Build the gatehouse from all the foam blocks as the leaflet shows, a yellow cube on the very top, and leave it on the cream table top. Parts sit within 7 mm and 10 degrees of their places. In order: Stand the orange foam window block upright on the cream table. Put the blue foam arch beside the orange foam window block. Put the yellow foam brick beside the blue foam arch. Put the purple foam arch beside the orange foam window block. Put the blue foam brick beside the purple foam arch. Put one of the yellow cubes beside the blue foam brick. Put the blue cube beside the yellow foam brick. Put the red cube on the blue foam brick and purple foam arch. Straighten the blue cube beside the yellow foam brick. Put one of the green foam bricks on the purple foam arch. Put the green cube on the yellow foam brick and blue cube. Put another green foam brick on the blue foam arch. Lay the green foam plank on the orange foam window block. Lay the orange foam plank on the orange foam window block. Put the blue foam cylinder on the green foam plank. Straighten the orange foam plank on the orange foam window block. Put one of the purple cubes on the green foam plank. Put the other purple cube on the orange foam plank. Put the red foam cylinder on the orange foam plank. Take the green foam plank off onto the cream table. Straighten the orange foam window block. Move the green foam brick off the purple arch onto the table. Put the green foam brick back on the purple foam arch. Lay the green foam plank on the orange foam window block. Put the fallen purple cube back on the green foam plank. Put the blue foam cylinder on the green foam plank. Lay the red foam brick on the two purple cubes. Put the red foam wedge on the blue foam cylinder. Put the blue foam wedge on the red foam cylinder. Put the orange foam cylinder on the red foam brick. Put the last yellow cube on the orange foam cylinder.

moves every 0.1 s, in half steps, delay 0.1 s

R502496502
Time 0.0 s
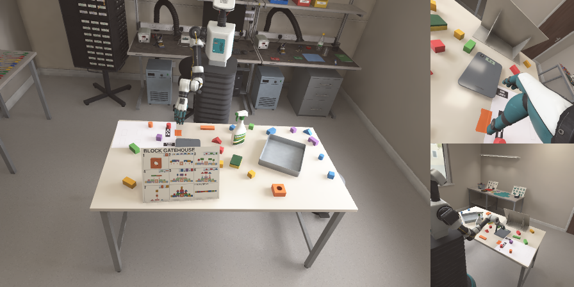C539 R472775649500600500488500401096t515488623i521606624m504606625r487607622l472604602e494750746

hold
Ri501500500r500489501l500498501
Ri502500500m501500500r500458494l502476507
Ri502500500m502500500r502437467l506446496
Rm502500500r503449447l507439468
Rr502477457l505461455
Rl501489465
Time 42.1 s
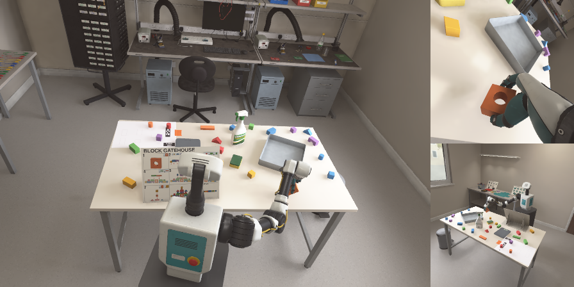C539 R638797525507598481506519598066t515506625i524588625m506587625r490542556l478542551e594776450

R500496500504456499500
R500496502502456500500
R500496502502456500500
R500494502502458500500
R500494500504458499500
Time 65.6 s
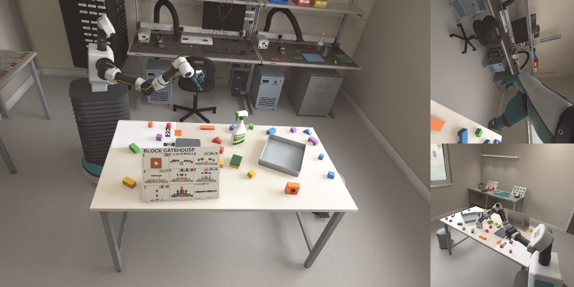C539 R505733688558581507503490599087t515496624i524598625m506598625r490540566l478539560e416739682

B548500476
B548500477
B546500478
B545499478
B543499479
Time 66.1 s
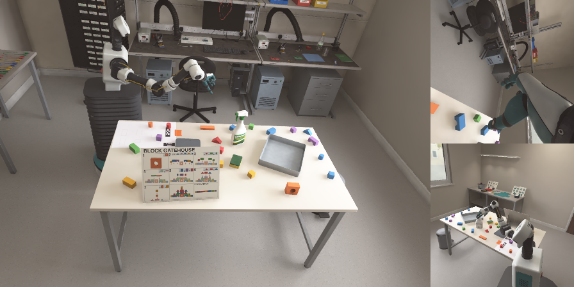C539 R521733680558581502510490599087t515496624i524598625m506598625r490540566l478539560e433739680

B542500480
B540500481
B537500482
B535500483
B534500484
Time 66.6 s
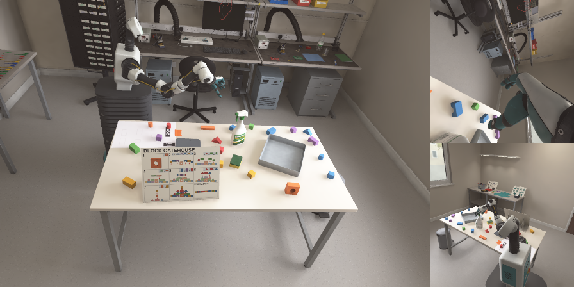C539 R536733671558581498518490598087t515496624i524598625m506598625r490540566l478539560e448739677

B531500485
B529500486
B526500487
B524500489
B521500490
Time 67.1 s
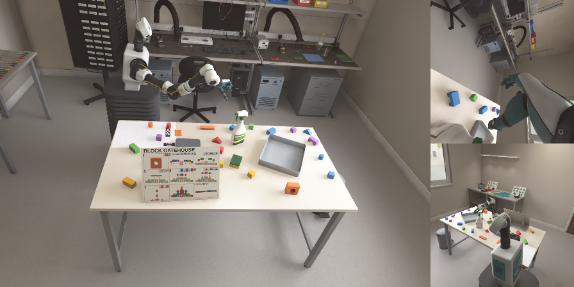C539 R545733665558581495522490597087t515496624i524598625m506598625r490540566l478539560e459739674

B518501491
B515501492
B513500494
B510500495
B508500496
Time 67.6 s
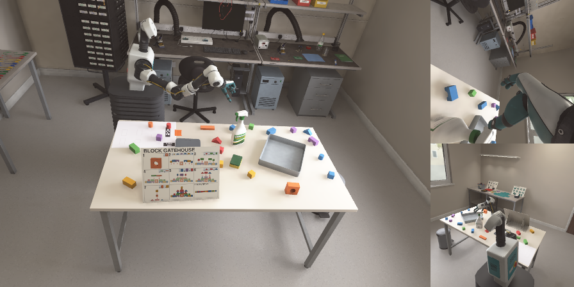C539 R551733660558581494524490596087t515496624i524598625m506598625r490540566l478539560e464739673

B505500498
hold
hold
hold
hold
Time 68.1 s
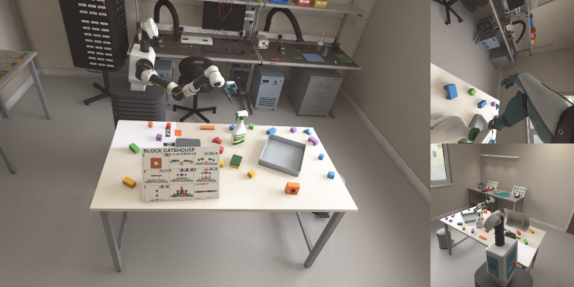C539 R551733660558581494525490596087t515496624i524598625m506598625r490540566l478539560e465739673

hold
hold
hold
hold
R503520508501506504500t500507500i500492500m500492500
R510546515501512508500t500512500i500487500m500488500
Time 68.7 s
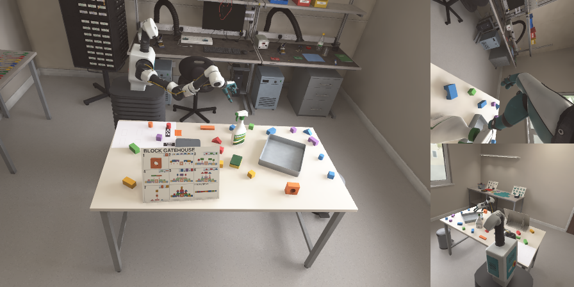C539 R552735661556582493527490596079t515500625i524593625m506593625r490540566l478539560e465740673

R519576523502520512500t500511500i500488500m500488500
R523588525504524515500t500510500i500490500m500489500
R525598527506526519500t500504500i500495500m500495500
R527600528504528519500t500503500i500496500m500496500
R527602528504528519500t500503500
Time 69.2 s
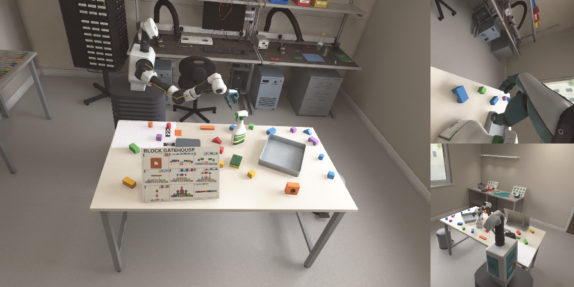C539 R557756665544589487545491589056t515511625i524581625m506581625r490540566l478539560e465752679

R527602528504528517500t499500500i500499500m500499500
R527602528504528517500t500505500i500497500m500497500r500500499l500501499
R527602528504528517500t500502500i500499500m500499500r500500501l501500500
R525594525504526517500t500504500i500498500m500498500r501500500
R521588523504524517500t500500499i500501500m500501500r500500501
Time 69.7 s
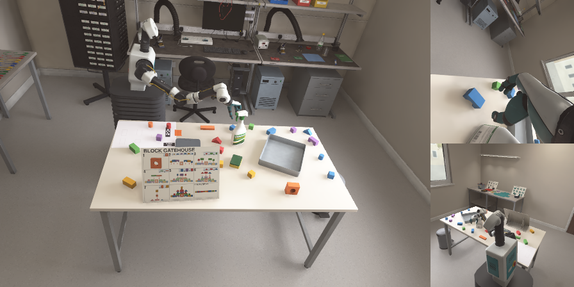C539 R564783671525595482566497575049t515515625i524578625m506579625r490540566l479539560e467759688

R518570518502520512500t500499500
R512550516501514508500
R507526509t500499500i500501500
hold
hold
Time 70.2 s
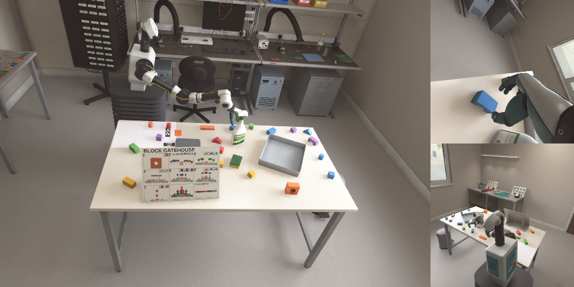C539 R566793673518597481572500569051t515514624i524579625m506580625r490540566l479539560e470758693

R496494503500500500500
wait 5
R498496502
R498496500
hold
hold
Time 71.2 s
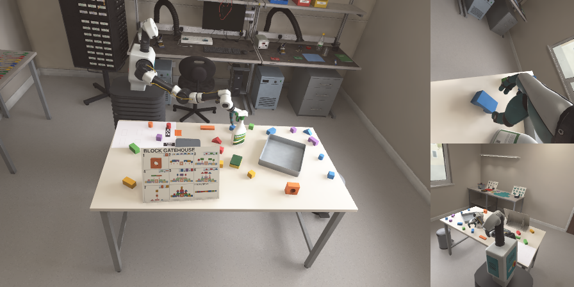C539 R567793673518597482572500569051t515514624i524580625m506580625r490540566l479539560e470758693

hold
R500522502
R502546502
R501562504
R500554504498502500500
